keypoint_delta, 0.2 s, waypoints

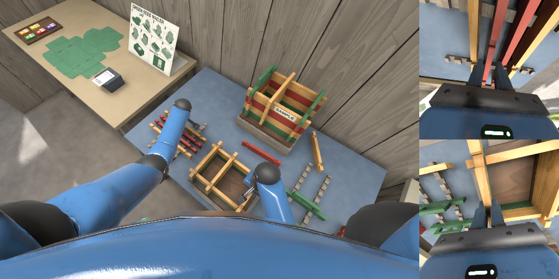R 172 777 176, 0 100 0, -77 0 63, 14. L -165 845 531, -24 95 20, -64 0 -77, 28. Base. Head 0 62. Camera 927, 0 88 47, 100 0 0

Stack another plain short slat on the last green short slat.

R500502500490501509510500492 L500505500500501500500501501
